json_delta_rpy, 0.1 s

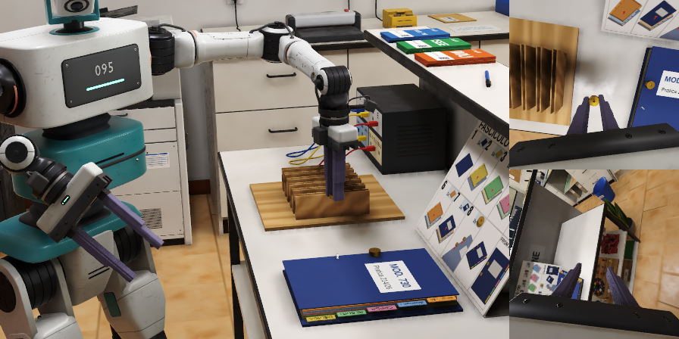R 494 -259 213, 70 31 -65, -45 -51 -73, 60. L 449 378 113, 0 0 -100, 88 -47 -1, 22. Base. Camera 1426 -1101 786, -60 73 -33, 78 62 -4

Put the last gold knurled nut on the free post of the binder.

{"left": {"position": {"x": 10.2, "y": -13.2, "z": 0.3}, "rotation": {"roll": 0.2, "pitch": -0.3, "yaw": 3.8}, "grip": 0.00}}
